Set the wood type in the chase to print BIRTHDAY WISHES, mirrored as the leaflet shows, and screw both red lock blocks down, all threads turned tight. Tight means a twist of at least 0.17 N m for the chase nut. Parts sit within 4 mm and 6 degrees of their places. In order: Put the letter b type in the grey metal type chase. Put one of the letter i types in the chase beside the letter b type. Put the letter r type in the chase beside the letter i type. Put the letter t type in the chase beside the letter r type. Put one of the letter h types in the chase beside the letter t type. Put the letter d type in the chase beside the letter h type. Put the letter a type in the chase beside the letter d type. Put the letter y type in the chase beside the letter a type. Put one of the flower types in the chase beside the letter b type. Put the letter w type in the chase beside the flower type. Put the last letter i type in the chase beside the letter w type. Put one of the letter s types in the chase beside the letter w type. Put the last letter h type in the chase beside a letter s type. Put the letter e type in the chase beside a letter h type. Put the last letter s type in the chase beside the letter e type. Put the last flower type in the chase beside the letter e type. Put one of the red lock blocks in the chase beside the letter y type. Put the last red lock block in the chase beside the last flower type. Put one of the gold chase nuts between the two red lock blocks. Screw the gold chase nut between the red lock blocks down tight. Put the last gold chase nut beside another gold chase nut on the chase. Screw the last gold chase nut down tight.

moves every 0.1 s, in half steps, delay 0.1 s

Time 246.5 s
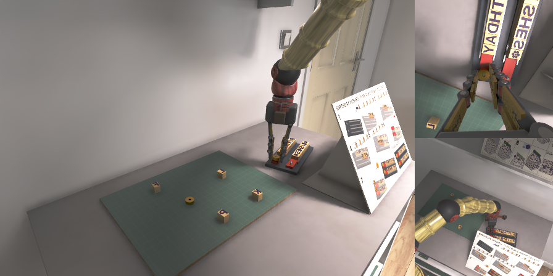C523 R560600436500600499593500462023e582464358

R500496497501618501500
R500496497501616501500
R500496497500616500500
R500496497500616500500
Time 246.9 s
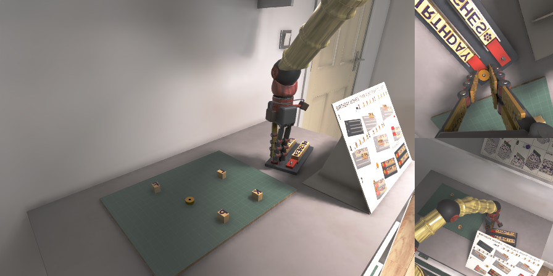C523 R560600436500600500521500402023e582464358

R500496497500616500500
R500496497501616501500
R501496496501616501500
R501496496501618501500
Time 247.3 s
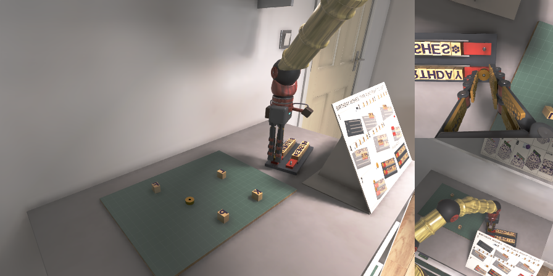C523 R560600437500600500447500415023e582464358

R501496496500618500500
R501496496500616500500
R501496496500616500500
R500496494501616501500
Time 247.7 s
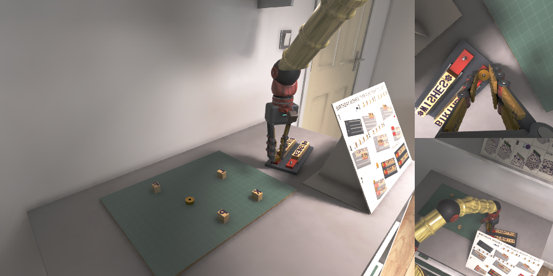C523 R560600437500600500401500486023e582464358

R500496494501616501500
R500496494501616501500
R500496494499616501500
R498496496500616503500
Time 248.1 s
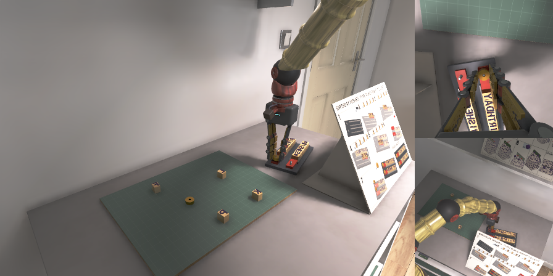C523 R560600437501600500433500574023e582464357

R498496496501616501500
R498496496501616501500
R498496496501616501500
R498496496501616501500
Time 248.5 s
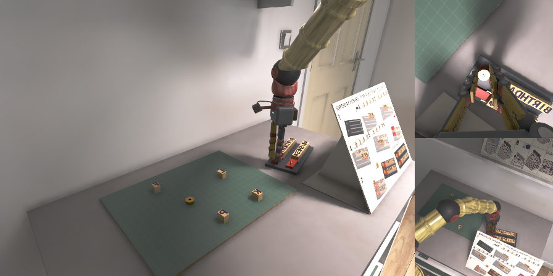C523 R560600436500600500503500600023e582464358

R498496496501610501500
R497496497500568500500
R497496497500524500500
Re495500509
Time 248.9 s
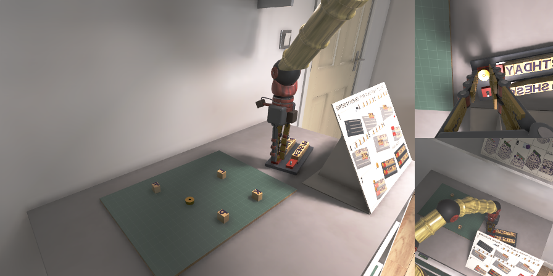C523 R560600436501600499570500572023e582464358

hold
hold
R498496496501500501510
R498496496501500501508
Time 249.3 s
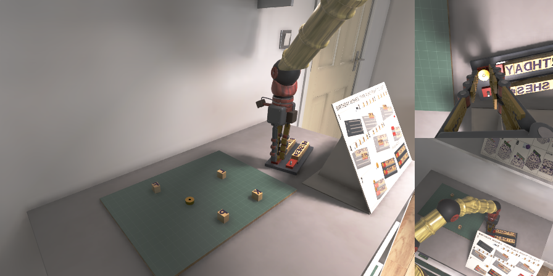C523 R560600436500600500570500571023e582464358

hold
R499496499500498500500
hold
R501496499
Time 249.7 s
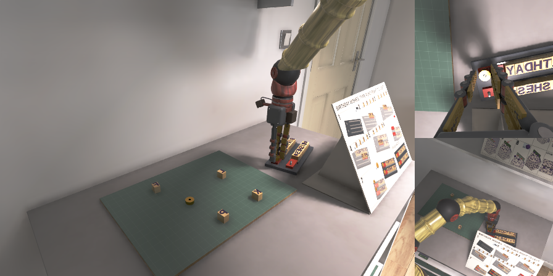C523 R559600436500600500570500571031e582464358

hold
hold
hold
R500496497500452500500
R500496497500402500500
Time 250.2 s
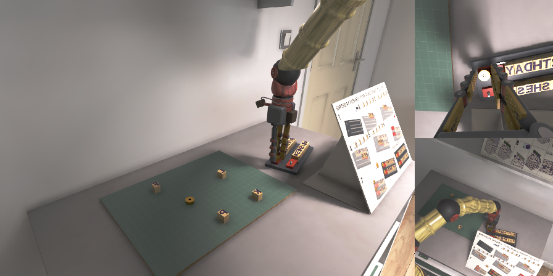C523 R560600436500600500567500574031e582464358

R501496496500384500500
R503496497500384500500
R501496499500384500500
R501496499500384500500
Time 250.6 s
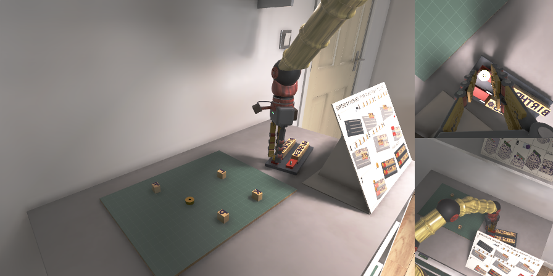C523 R560600436500600500488500599031e582463358

R500496497500384500500
R500496497500384500500
R500496497501384499500
R500496497501384499500
